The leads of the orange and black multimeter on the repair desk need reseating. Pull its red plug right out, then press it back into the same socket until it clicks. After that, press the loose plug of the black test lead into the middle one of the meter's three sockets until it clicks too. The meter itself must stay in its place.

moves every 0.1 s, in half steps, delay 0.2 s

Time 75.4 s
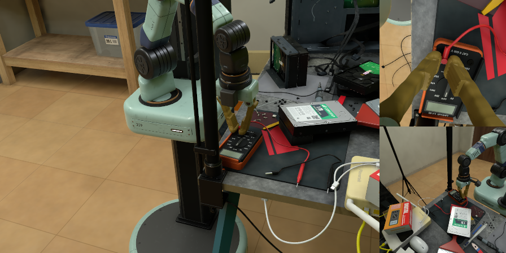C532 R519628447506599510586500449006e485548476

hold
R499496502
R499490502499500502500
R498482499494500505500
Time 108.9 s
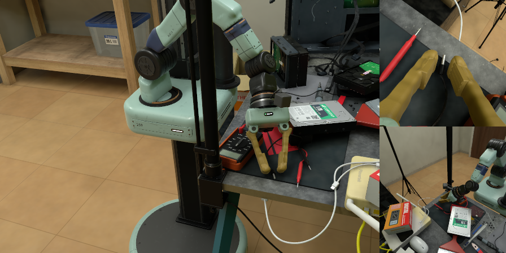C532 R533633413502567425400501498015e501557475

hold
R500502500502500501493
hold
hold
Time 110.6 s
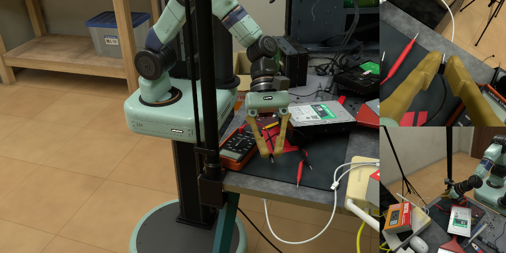C532 R531622419495566425400501508007e497552480

R458488590501548502500
R460498588501548502500
R466506574501542502500
R476510554500532500500
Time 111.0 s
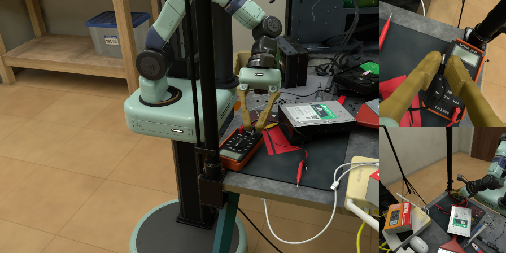C532 R524618435475567430406501535007e497551485

R484510533500520500500
R490508520502512501500
hold
R498500501500502500500
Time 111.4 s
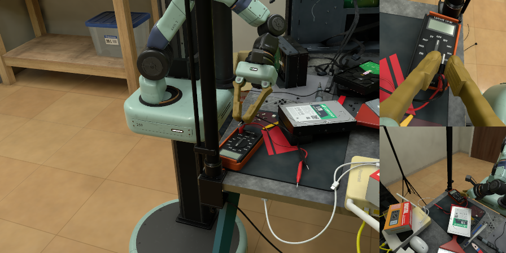C532 R519620446461567437415501553007e500553489

hold
hold
hold
R499508502
R497516503
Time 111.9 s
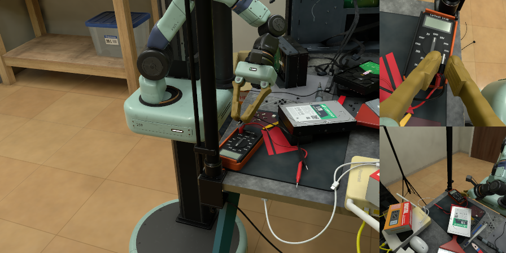C532 R519620446460567437416501554007e500553489

R498516501
R500514500
R500512500
R498508499
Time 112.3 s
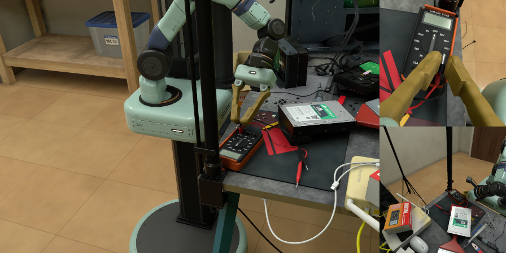C532 R519623446460567437416501554007e501553489

R498508499
R498508499
R498510499
R498510499
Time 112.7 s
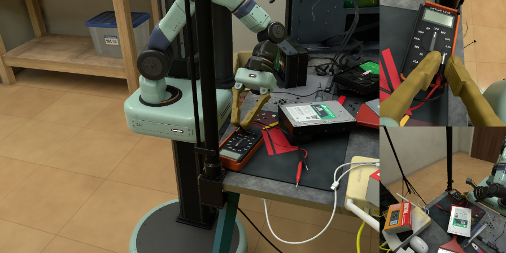C532 R519625446460567437416501554008e502554488

hold
hold
hold
R501494498
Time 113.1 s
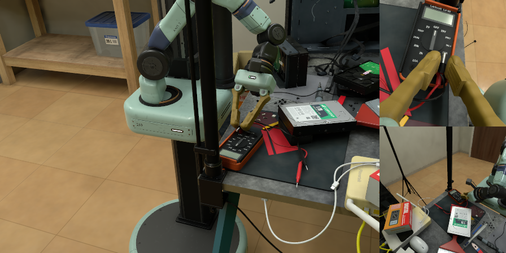C532 R519626446460567437416501554008e503554488

R501486498502500499500
R501480498510492495500
R501482498522484490500
R501488498536476483500
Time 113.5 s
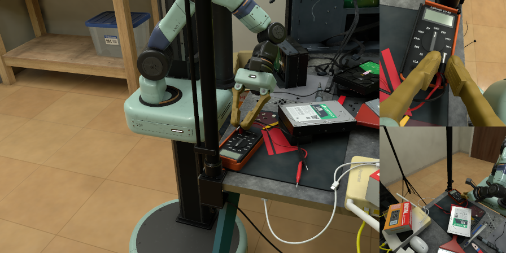C532 R519624446461568438415501553008e500553488

R501496498548468478500
R501500498554464478500
R502502499557462483500
R504502499558462487500
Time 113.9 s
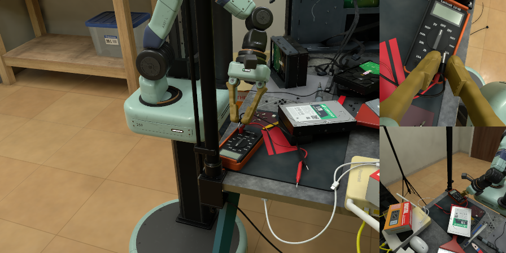C532 R519622446482587455407500536008e485546487

R506504500559460490500
R506504502560460492500
R506506502561460497500
R505508504562460501500
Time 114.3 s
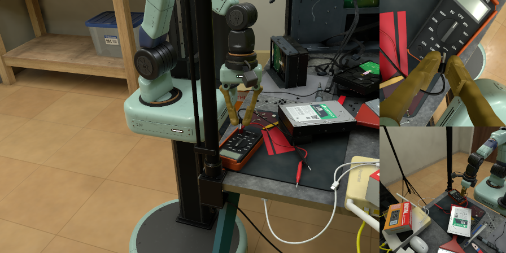C532 R520622445497599488401499512008e484546482

R503508505561464505500
R501508504556478508500
R501508504552492509500
R498506506540498507500
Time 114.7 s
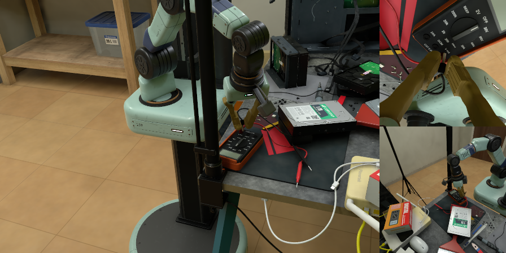C532 R521624446494595532401500484008e493556466

R497504503527500506500
R498502501514500502500
hold
R499500502500500500500
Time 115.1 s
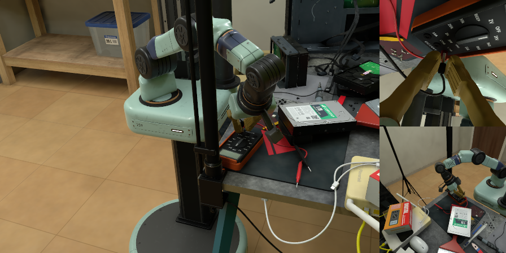C532 R521625447488580559402500480008e498572453

hold
R500500500
R501502498
R500506500
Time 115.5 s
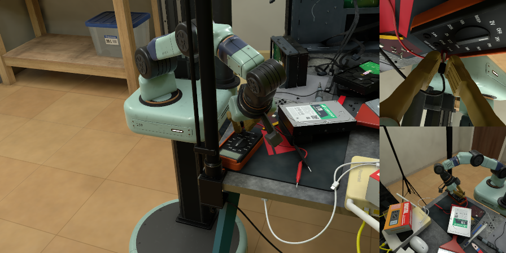C532 R521625447488579560402500480008e498572453

R500510500
R500510500
R500506500496500499500
R498504499488500499500
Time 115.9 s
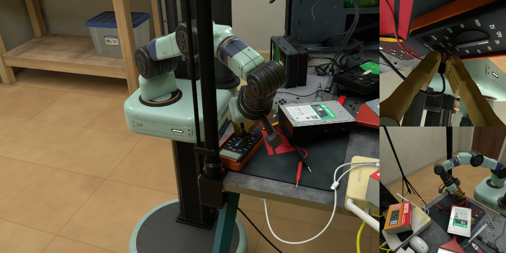C532 R521626447488579560402500480008e499572453

R501504498478500496500
R501502498469500493500
R499502498463500491500
R499500498462500493500
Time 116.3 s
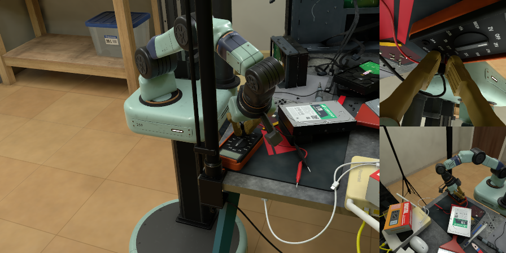C532 R521627446490586551402500480008e497565458

R501500498462500493500
R501498498463500491500
R501498498465500492500
R501498496465500492500
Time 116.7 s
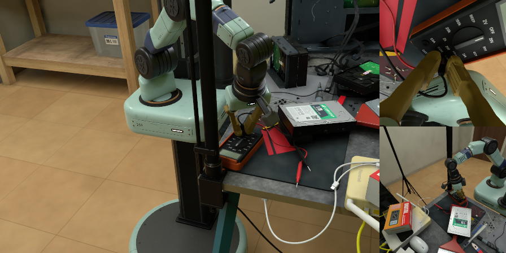C532 R521627446495597525402500480008e491553469

R501498498469500493500
R501500498476500495500
R501500498484500497500
hold
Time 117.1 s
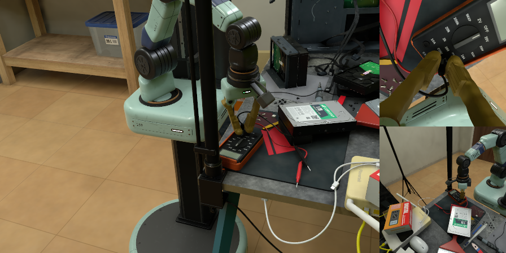C532 R521627446500600501402501480008e486548478

hold
hold
R500490500500500500500
R501478498498500499500
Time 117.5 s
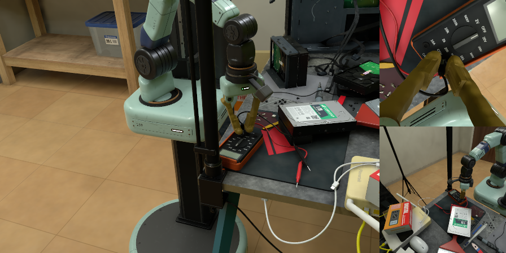C532 R521627445501600496402500480008e486548479

R506468487490502499500
R512466472478504498500
R519474447462508495500
R528486425447512495500
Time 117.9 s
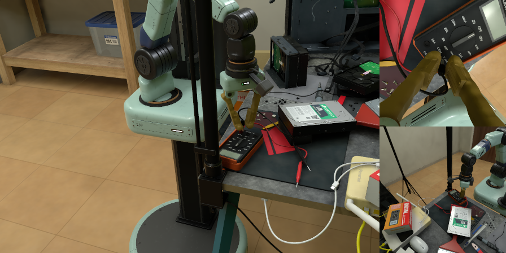C532 R522622443502600491402500481008e484547481

R534498412439512495500
R535510408435512494500
R533522416438512492500
R529532427442510492500
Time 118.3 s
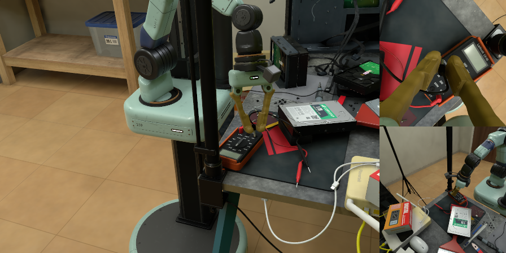C532 R528620427502589455401497490008e489548480

R521538448452506492500
R513538468466504494500
R506532485482502497500
R502524494
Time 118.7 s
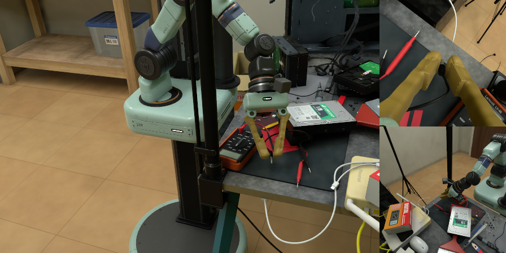C532 R533627414501567425400499498008e500555476

R499516498
R498510499500500500512
hold
hold
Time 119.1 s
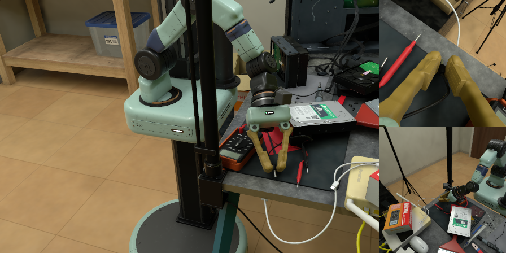C532 R533631412501563422400500499008e502557475

hold
hold
hold
hold
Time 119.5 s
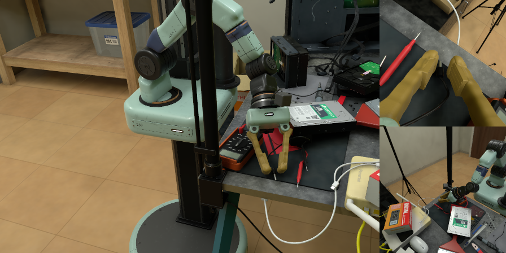C532 R533632412501563422400500499020e502557475

hold
hold
hold
R501500502500486500500
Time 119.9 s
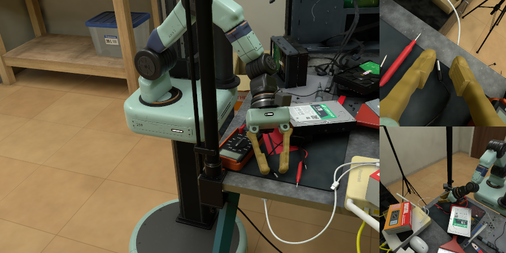C532 R533632412501563422400500499020e502557475

R501502504498472499496
R500502508500466500500
R502504509500468500500
R500506506502478501500
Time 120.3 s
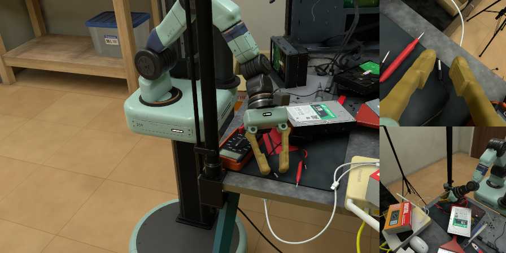C532 R533632413511562422401500486020e499555475

R501506504502488501500
R501504502500494500500
R499502502500498500500
R498502501
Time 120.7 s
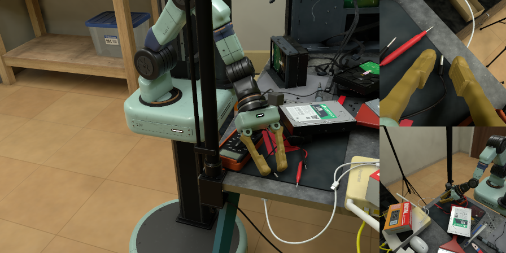C532 R534633414522563425404500472016e497554474

R498502499502500501492
hold
hold
hold
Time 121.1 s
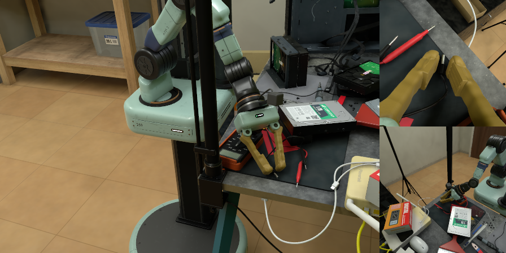C532 R534633414523563426404500471007e496554474

R500502500
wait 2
R500494500
R500484500
R499468504498504499500
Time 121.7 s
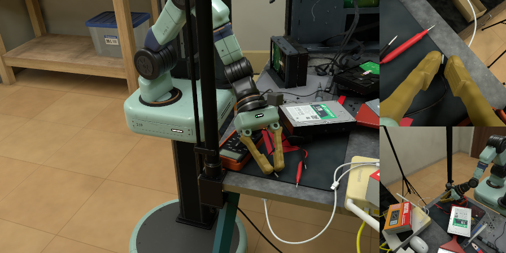C532 R534633414522563426404500471007e496554475

R495458509498512499500
R488452526498526499500
R479452544500540500500
R469462566500556500500
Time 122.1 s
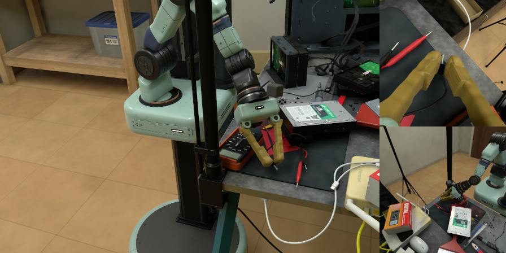C532 R533627415520562424403500475007e494551477

R460478580500568500500
R456492589502572501500
R458502590502572501500
R465508577501562502500
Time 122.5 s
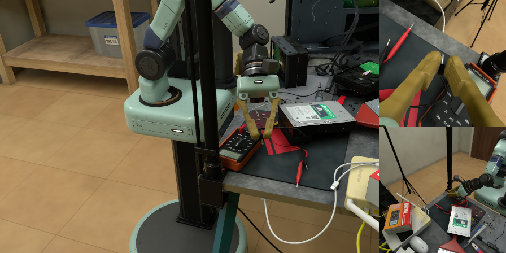C532 R526619430487562423402501518007e496551486

R473512557499550502500
R482512534499534502500
R490508520500522500500
R495504509
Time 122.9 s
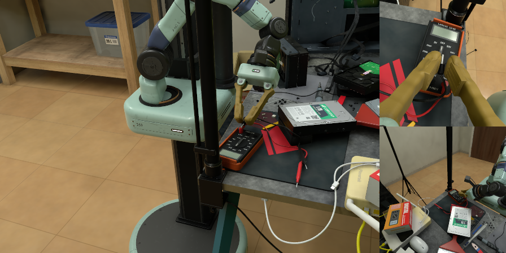C532 R520620444459563434415501553007e502554488

hold
hold
hold
R498506499
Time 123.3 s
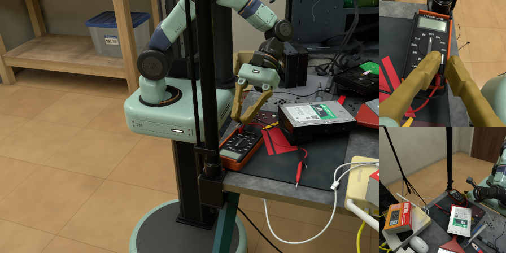C532 R519621447453563438421501561007e505556488

R498514499
R498514499
R500512500
R500510500
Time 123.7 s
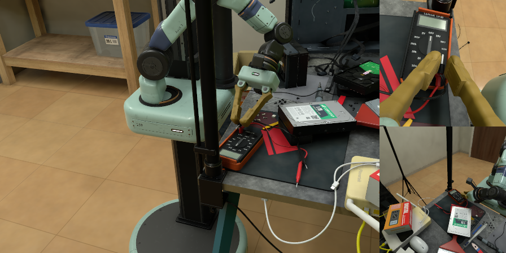C532 R519623446453563438420501561007e505556488

R500508500
R498506499
R499508498
hold
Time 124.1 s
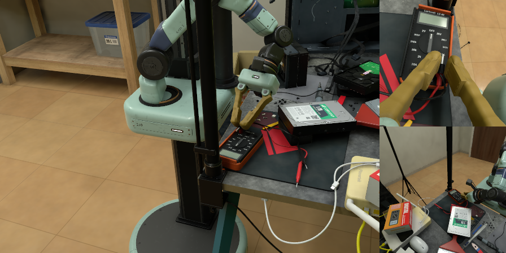C532 R519625446453563438420501561007e506557488

hold
hold
R500494500
R500486500502500499500
R500482500510492493500
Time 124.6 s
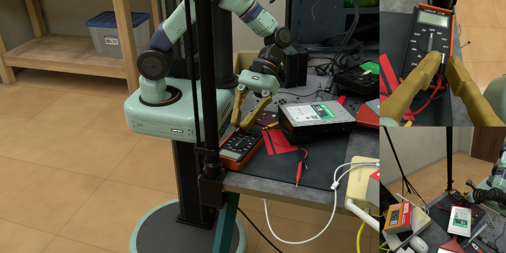C532 R519625446453563438420501561007e506557488

R499484498520482487500
R499490496535472479500
R501496496546466476500
R501500496555460476500
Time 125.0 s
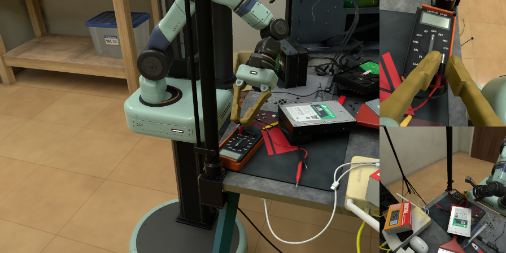C532 R519622446463572442415500553007e496550487

R503502497559458477500
R505504497559456482500
R507504498560456486500
R506504500563456491500
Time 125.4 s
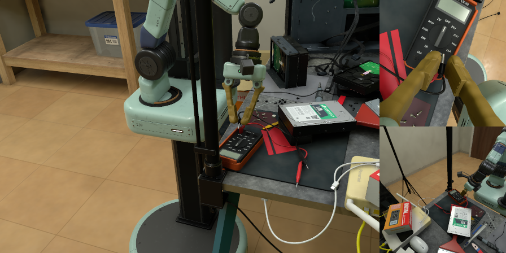C532 R519622445491595470404499527007e483546485

R506506502564456495500
R505508504562456501500
R505510506561460505500
R502510507560474507500
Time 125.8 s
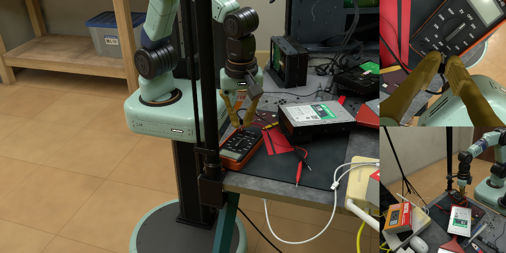C532 R520623445499599514400500496007e489552471

R501508504554490509500
R499506504541498508500
R497506503529500506500
R498504501516500503500
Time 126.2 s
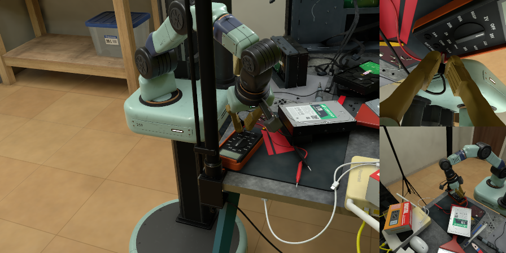C532 R521625446489585552402500480007e498569455

hold
hold
hold
R500504500
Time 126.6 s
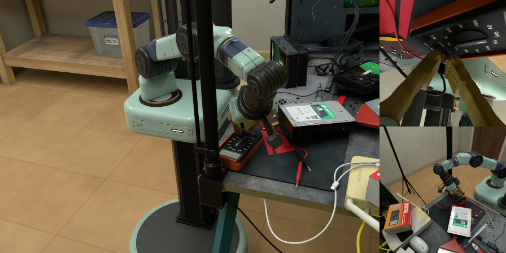C532 R521625446488579560402500480007e499573452

R500508500
R499508502
R500506500
R500502500492500500500
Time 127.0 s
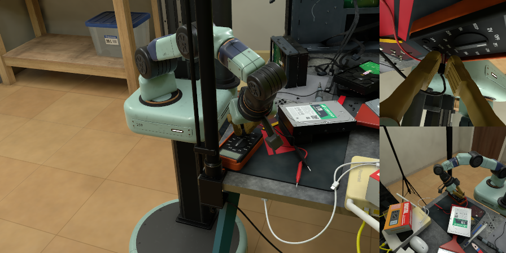C532 R521627446488579560402500480007e499573452

R501502498482500497500
R501502498473500494500
R499502498465500492500
R499500498463500491500
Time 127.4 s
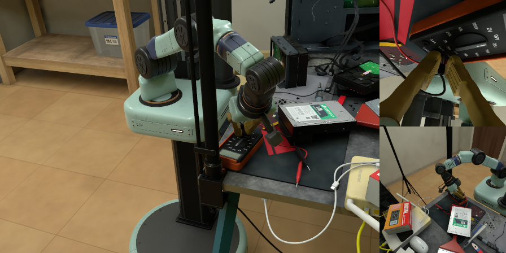C532 R521627446490586551402500480008e497567456

R499500496462500493500
R501500496462500493500
R501498496465500492500
R501498498465500492500
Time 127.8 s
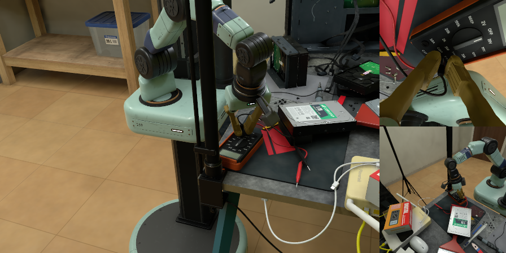C532 R521627445495597525402500480008e492555467

R501498498467500493500
R501498498473500494500
R499500498480500496500
R498500499490500499500
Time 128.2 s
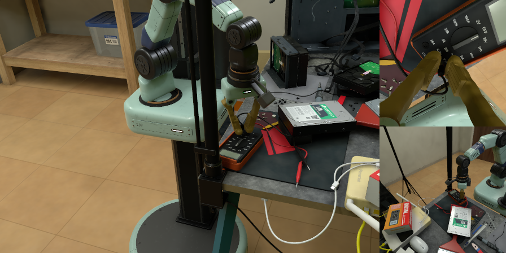C532 R521627445500600503402500480007e488550475

hold
R500502500500500500500
hold
hold
R500500500492500498500
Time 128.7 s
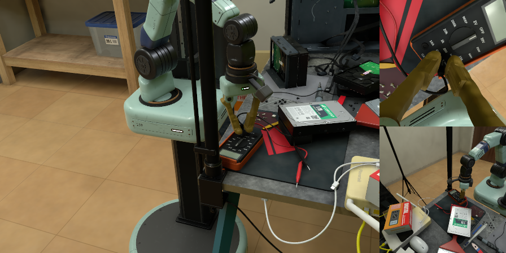C532 R521627445501600496402500480007e486548479

R500500500484500497500
R500500500488500499500
R500500500496500499500
hold
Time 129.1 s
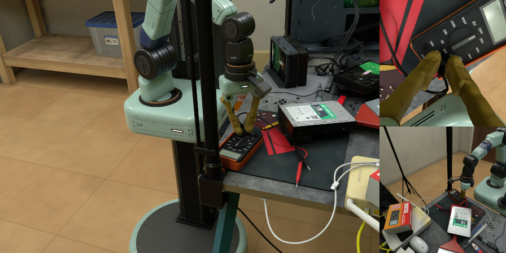C532 R521626445502599489402500480007e484547481

hold
hold
hold
hold
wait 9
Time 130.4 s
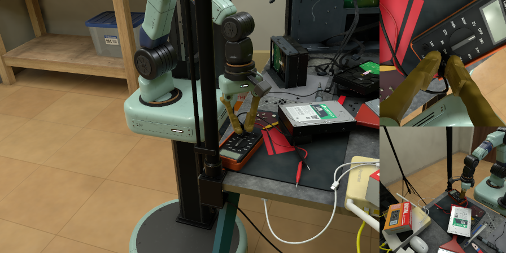C532 R521626445503599489402500480007e484547481

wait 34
R502494501500498500500
R504488499502494501500
R511488497506490502500
R518492497508486502500
R518498497508488502500
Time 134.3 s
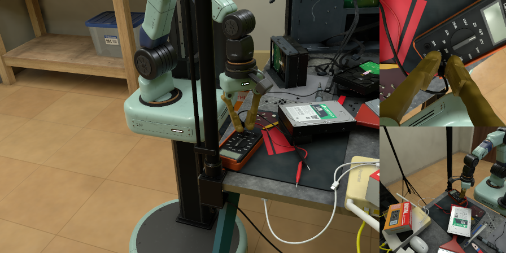C532 R522625445502599490403500477007e484547481

R511502497504492501500
hold
hold
hold
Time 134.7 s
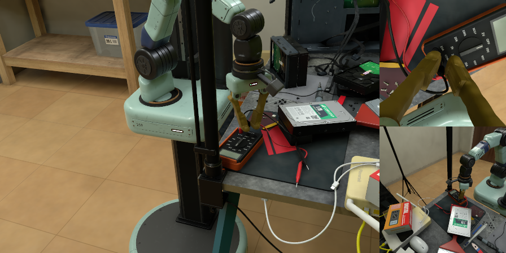C532 R525625444502600494405500470007e487548478

R500506500
R500512500
R499514502
R499514502
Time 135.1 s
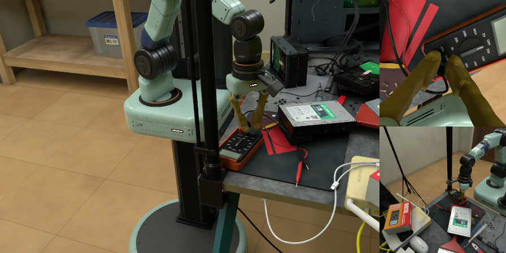C532 R525625444502600494405500470007e487548478

R500512500
R500510500
R500506500
R500504500
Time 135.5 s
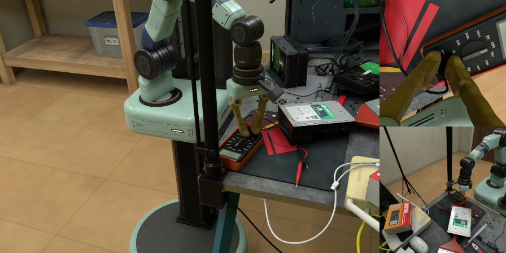C532 R525628444502600494405500470007e488549477

R500504500
hold
hold
hold
